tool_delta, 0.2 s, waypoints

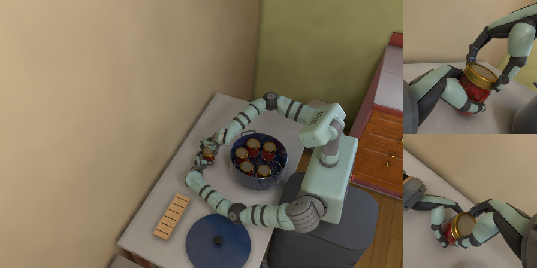R -23 1413 1094, 0 100 -1, -77 0 64, 57, tips 11 5 105, 19 73 105, 4 75 105. L -20 1465 1095, 76 35 55, 58 0 -81, 58, tips 13 -5 104, 18 -76 105, 3 -77 105. Base. Camera 2345, -3 76 65, 100 4 0

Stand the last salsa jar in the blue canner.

R500500501500500531485t505532494i498477497m500487498 L499500499501500500485t502466493i499525497m500514498 B500500500
